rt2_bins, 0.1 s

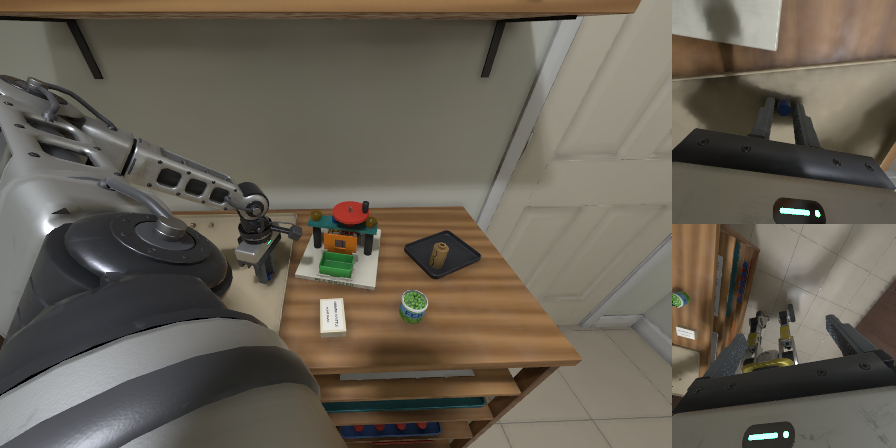R 361 -181 365, 0 0 -100, 0 -100 0, 110. L 212 514 23, 0 0 -100, -80 -60 0, 27. Base. Head 53 37. Camera 92 70 498, 48 64 -60, 80 -60 0

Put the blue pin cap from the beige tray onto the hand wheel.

0 128 128 128 128 128 128 0 128 128 127 128 128 128 193 128 128 128 128 128
